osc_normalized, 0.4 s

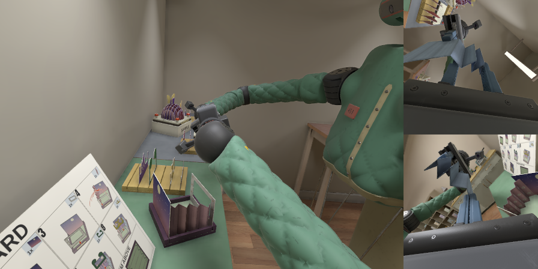R 630 -41 281, 0 100 1, 77 1 -64, 0. L 636 32 345, 0 -100 -1, 36 -1 93, 41. Camera 694 681 519, -6 -94 -33, -100 3 8

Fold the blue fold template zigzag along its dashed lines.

[0.000, 0.000, 0.000, 0.000, 0.000, 0.000, 0.99, 0.015, -0.001, -0.079, 0.003, 0.390, 0.012, 0.63]
